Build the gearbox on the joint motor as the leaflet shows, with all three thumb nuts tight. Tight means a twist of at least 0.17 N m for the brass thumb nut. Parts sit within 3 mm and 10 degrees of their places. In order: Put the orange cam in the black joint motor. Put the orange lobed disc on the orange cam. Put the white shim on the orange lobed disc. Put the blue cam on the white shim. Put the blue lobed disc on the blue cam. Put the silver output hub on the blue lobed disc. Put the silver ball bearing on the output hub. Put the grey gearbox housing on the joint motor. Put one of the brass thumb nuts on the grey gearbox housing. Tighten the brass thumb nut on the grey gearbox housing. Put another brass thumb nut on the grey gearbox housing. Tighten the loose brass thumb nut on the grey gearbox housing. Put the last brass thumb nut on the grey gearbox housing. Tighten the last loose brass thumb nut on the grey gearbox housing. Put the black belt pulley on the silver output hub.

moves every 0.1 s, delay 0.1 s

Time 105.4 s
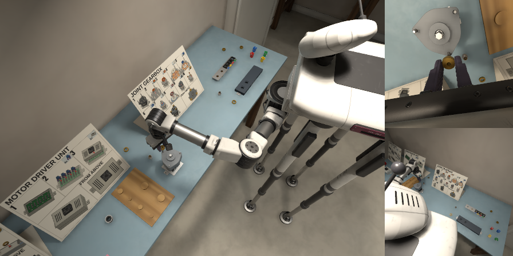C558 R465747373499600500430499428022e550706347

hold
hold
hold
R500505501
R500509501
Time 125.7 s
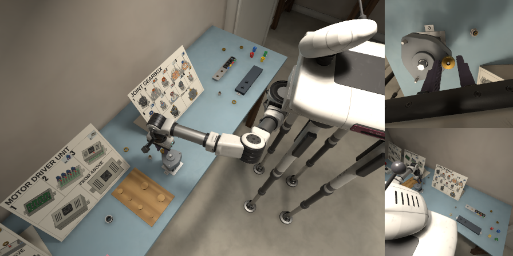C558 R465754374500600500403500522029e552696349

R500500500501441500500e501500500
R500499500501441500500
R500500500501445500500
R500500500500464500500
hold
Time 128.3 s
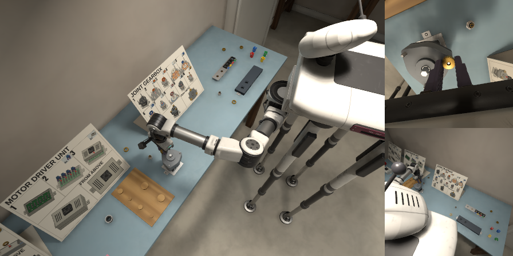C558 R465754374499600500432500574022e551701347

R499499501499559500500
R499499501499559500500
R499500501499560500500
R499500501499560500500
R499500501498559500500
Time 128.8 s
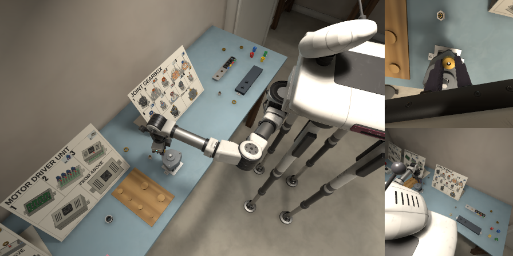C558 R465754374500600500539500592022e550707346

R499500501499559500500
R500500501499559501500
R500500501499559501500
R500500501499559500500
R500500501499559500500
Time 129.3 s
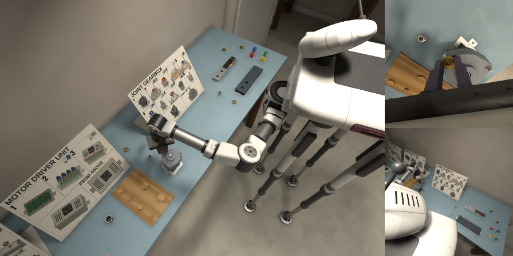C558 R465754374499600500599501513022e550710346

R500499501499560500500
R500499501499560500500
R500499501499559500500
R500499501499559500500
R500499501499559500500
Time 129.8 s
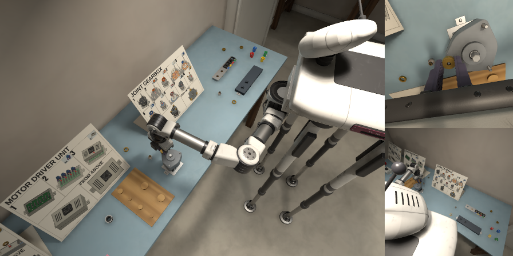C558 R465754374499600500562501421022e549712346

R500499501498555500514
R500499501499536500507
R500499501499515499500
hold
R501500500500500500500
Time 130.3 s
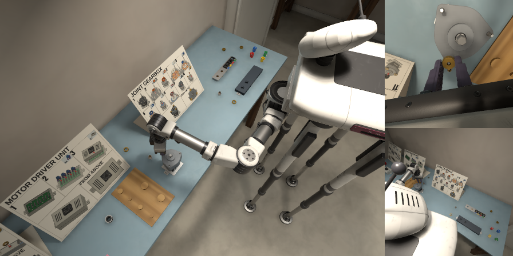C558 R465754374499600500502500400035e548713346

hold
R500500499500496500500
R500500500500477500500
R500500501501456500500
R500500500501444500500e500500500
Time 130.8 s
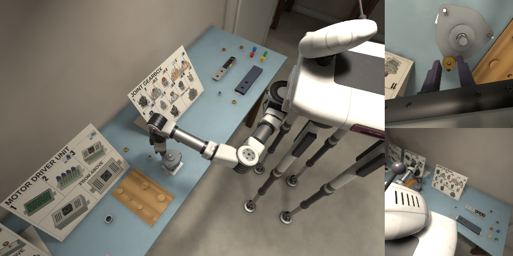C558 R465754374499600500523500403029e549712346

R500500500501442500500
R500501500501441500500
R500500500501441500500
R500500499501442500500
R500500500501442501500
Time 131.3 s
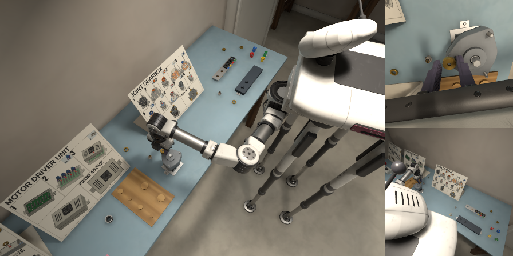C558 R465754374500600500595500469029e549711346

R500500500501441501500
R500499500501441500500
R500500500501442500500
R500500500501442500500
R500500500501442501500
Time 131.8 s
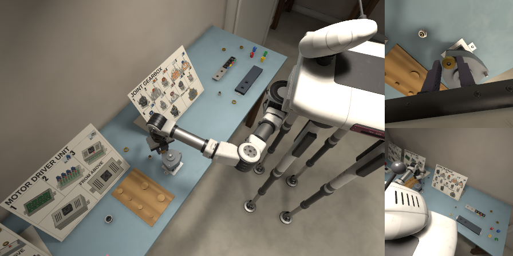C558 R465754374500600500576501565029e550708346

R500500500501441501500
R500500500501441500500
R500500500501441500500
R500500500501442500500
R500500500501442501500
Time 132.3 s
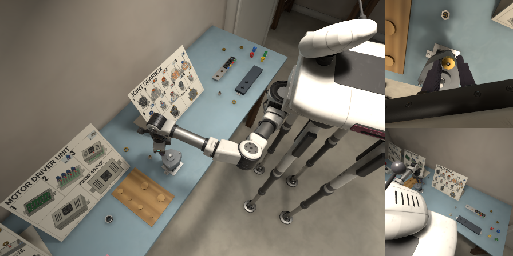C558 R465754374500600500493500600029e550705347

R500500500501442501500
R500500500501441500500
R500499500501441500500
R500500500501442500500e501493502
R500499500501442501500
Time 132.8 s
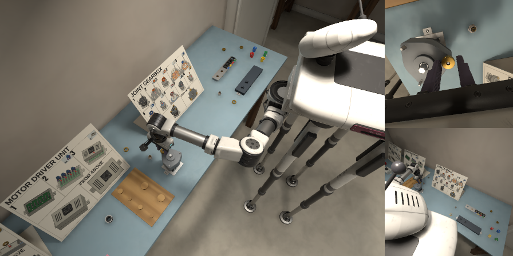C558 R465754374500600500407500536029e551699348

R500500500501442500500
R500500500501441500500
R500500500501445500500
R500500500501464500500
hold
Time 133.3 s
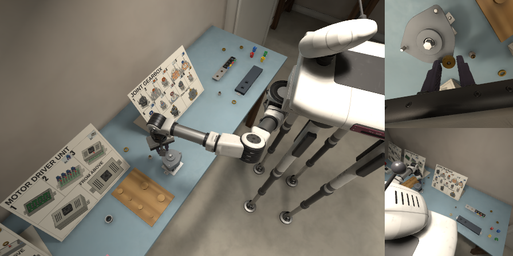C558 R465754374500600500418499442029e552694350

R500500500500498500500
R500500500500500500486
hold
hold
hold
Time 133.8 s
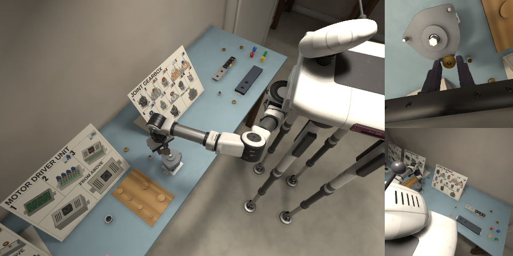C558 R465754374500600500422500438022e552694350

hold
hold
R500500500499523500490
R500500500499546500500
R500500500499558500500
R500500500499558500500
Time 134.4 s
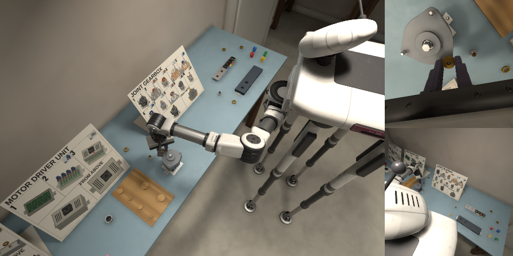C558 R465754374500600500401500484022e552697349

R500500500499558500500
R500500500499559500500
R500500500499559500500
R499500500499558500500
R499500500499558500500
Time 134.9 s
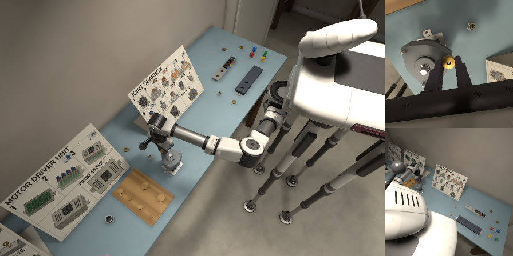C558 R465754374499600500428500569022e551701347

R499500500499559500500
R499500500499559500500
R499500501498558500500
R499500501498558500500
R499500501499559500500
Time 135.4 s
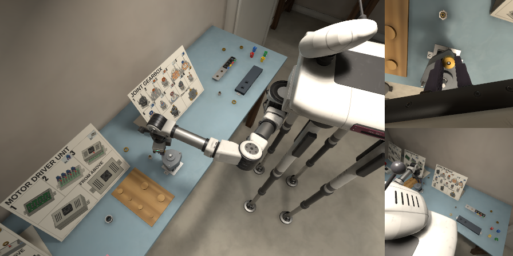C558 R465754374500600500531500595022e550706346

R499500501499559500500
R499500501499559500500
R499500501499559500500
R499500502499559501500
R500500502499558501500
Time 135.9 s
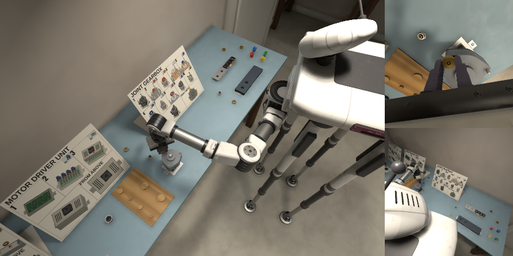C558 R465754373500600500598500521022e549709346

R500500502499558500500
R500500502499559500500
R500500501499559500500e499510499
R500500500499560500500
R499500500499560500500
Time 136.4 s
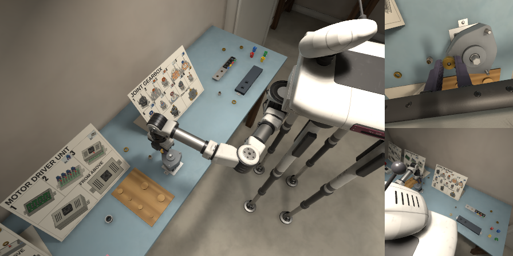C558 R465754374499600500570500428023e549713346

R500500501499560500500
R500500501499555500500
R500500501499537500500
R499500501500516500500
hold
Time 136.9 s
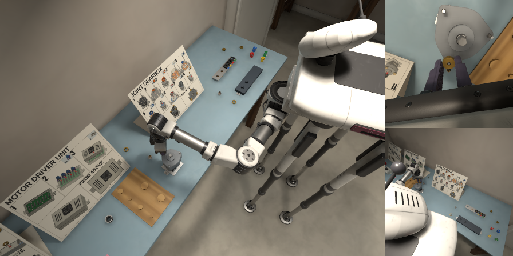C558 R465754374499600500503500400022e549714346

hold
R499500501500500500515
R499500501500500500507
hold
hold
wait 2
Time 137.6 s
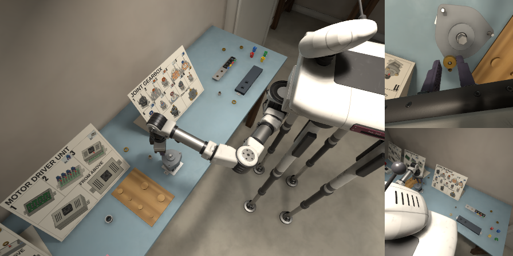C558 R465754374499600500503500400029e548714346

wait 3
R500488500
R501475501e504477503
R502468506501500503500e507471502
R504471513501499506504
R508480526502497511500
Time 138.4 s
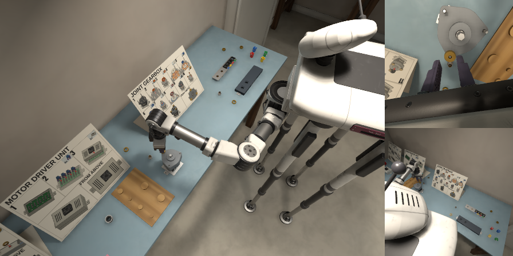C558 R465744375497600500503500400029e550705346

R511489538503495516507
R515495547504494521500
R517497553506494524504
R518498556507495524500
R517498556507495524500
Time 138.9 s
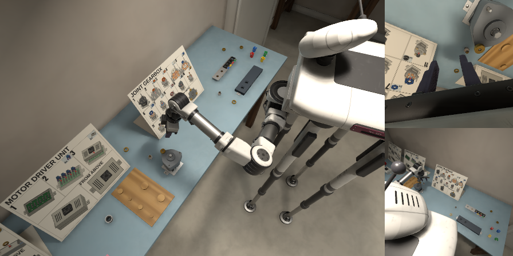C558 R472739397464593504511508401040e562707340

R518497556507495523500
R519497556508495522500e498508499
R519497556509496520500
R519497556511497517500
R521498556512497512500
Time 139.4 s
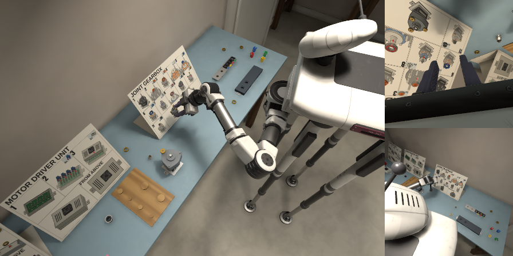C558 R480738422433574509514523404040e561709339

R522498556512498507500
R522499557513499503500
R523500557514500499500
R524501557515501496500e459506532
R525500557515502493500
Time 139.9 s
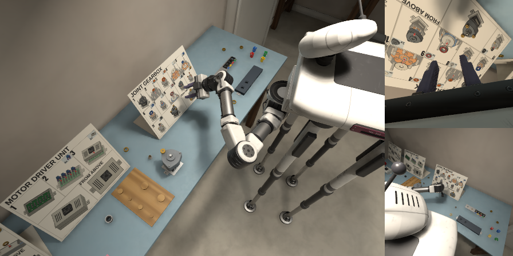C558 R492737454425562522513547413040e540709353

R525500558515502492500
R524500557515502491500
R525501557515502491500
R525500557515502491500
R525500557514502491500
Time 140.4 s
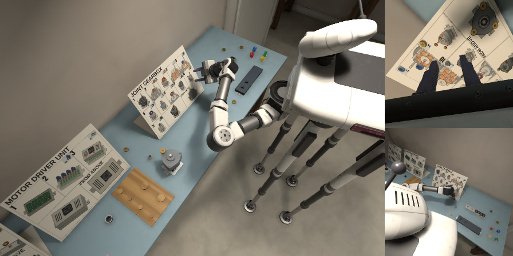C558 R504737483435564541519566428040e522712375

R525500557514502491500e474513549
R525500557513501490500
R525500556511501489500
R525500555507500489500
R525501554504499488500
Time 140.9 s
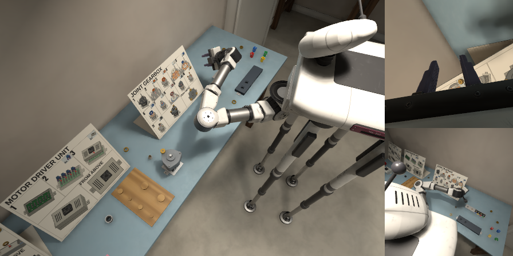C558 R515737510445563555529576442040e512716396

R526501554499498486500
R525502553495498485500
R525502552491497484500e505493571
R526503551488495483500
R527503550485495483500
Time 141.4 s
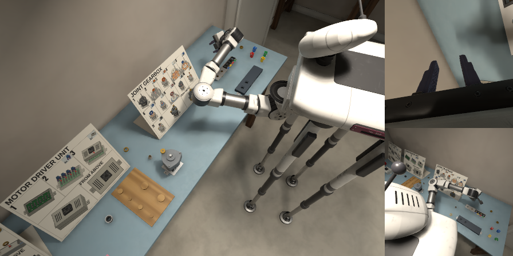C558 R528739540462579548552561440040e511712438

R527503550483495483500
R526503550482494483500
R526504548482494484500
R523509542485495486500
R518513534487495489500
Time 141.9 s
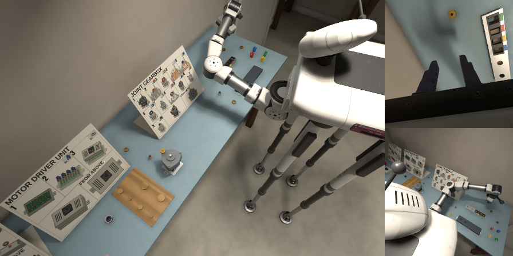C558 R541740563484596521570526434040e524708468

R513519526490496492500
R511523521492497494500
R507528516495498495500
R505529512496498497500
R502532508498499498500
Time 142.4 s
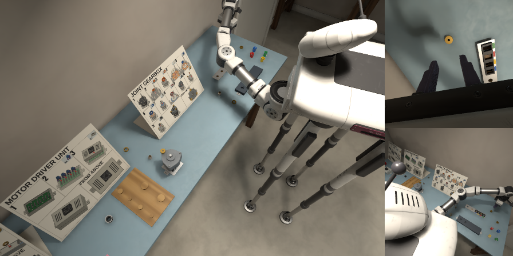C558 R548752577499600502577502436040e541713489

R502532505499500499500
R500532502
R500527500
R500517500
hold
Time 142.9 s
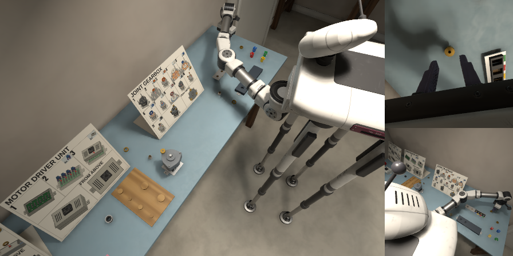C558 R549766578500600499577500436040e541719490

hold
hold
R500506499
R500513499e498510500
R501520499
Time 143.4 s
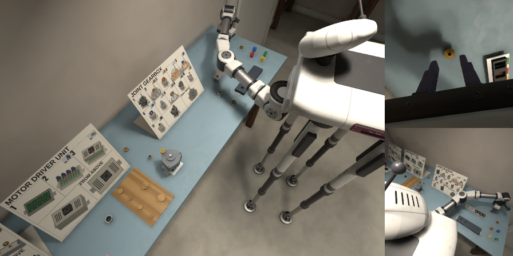C558 R549770578500600500577500436040e541722489

R501521500
R500520500
R500515500
R500509500499500500500
hold
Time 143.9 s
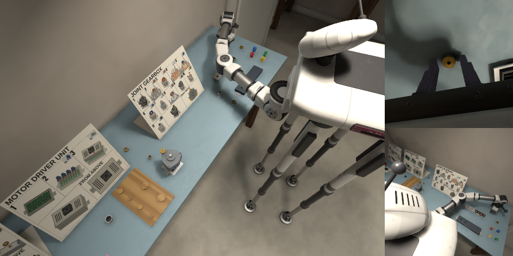C558 R549778578500600500577500436040e540726489

hold
R500500499500500500475
hold
R500500500
hold
